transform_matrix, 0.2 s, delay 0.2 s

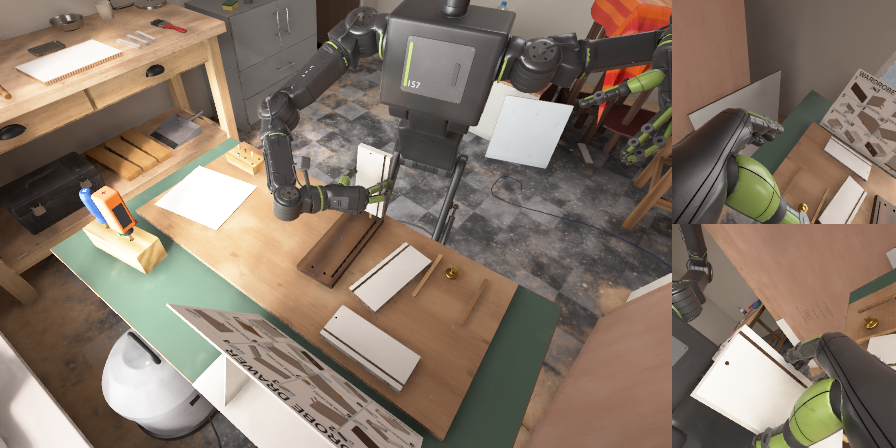R 358 -57 998, -98 14 -15, 14 99 0, 79, tips 15 1 126, 23 96 127, 6 95 125, -10 43 56, -22 42 51. L 353 340 1256, 35 -65 -68, -77 -61 19, 96, tips 15 12 123, 21 -106 124, 4 -106 125, -13 -107 122, -28 -104 102. Base. Camera 1025 149 1594, -61 -27 -74, -42 91 1
right matrix: -0.148 0.140 -0.979 0.358 0.025 0.990 0.138 -0.057 0.989 -0.004 -0.150 0.998; gripper: 0.079; thumb: 0.015 0.001 0.126; index: 0.023 0.096 0.127; middle: 0.006 0.095 0.125; ring: -0.010 0.043 0.056; little: -0.022 0.042 0.051
left matrix: 0.539 -0.768 0.347 0.353 -0.456 -0.612 -0.647 0.340 0.709 0.191 -0.679 1.256; gripper: 0.096; thumb: 0.015 0.012 0.123; index: 0.021 -0.106 0.124; middle: 0.004 -0.106 0.125; ring: -0.013 -0.107 0.122; little: -0.028 -0.104 0.102
base: 0.000 0.000 0.000

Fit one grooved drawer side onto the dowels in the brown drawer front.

right matrix: -0.148 0.139 -0.979 0.358 0.025 0.990 0.137 -0.058 0.989 -0.004 -0.150 0.994; gripper: 0.064; thumb: 0.017 0.041 0.122; index: 0.022 0.080 0.129; middle: 0.006 0.070 0.121; ring: -0.011 0.043 0.055
left matrix: 0.538 -0.768 0.348 0.353 -0.456 -0.612 -0.646 0.340 0.709 0.189 -0.679 1.256
